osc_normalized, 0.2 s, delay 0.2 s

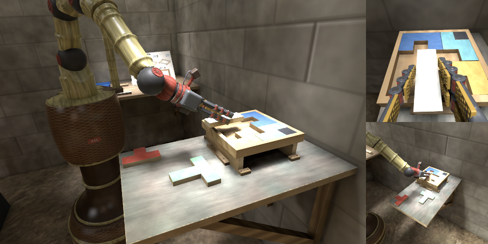R 672 416 143, 13 84 -53, 99 -15 1, 43. Camera 1201 -7 411, -82 41 -40, 47 88 -6

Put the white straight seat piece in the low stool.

[-0.088, 0.074, -0.033, -0.005, -0.005, -0.007, 0.49]
